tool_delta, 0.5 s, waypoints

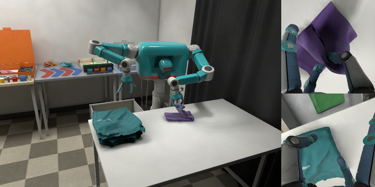R -90 596 1468, 0 100 0, 73 0 -69, 60, tips 0 -36 123, 95 0 110, 0 37 123, -93 0 111. L 327 711 1460, 33 94 3, 94 -33 6, 3, tips 0 4 120, 75 0 122, 0 -12 119, -76 0 122. Base. Camera 1615, 1 39 92, 100 -3 0

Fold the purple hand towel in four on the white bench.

R500500500500500500501t500500500i503500498m500500500r497500497 L501461517492500500497t500483487i500500500m500523484r500500500 B500500500
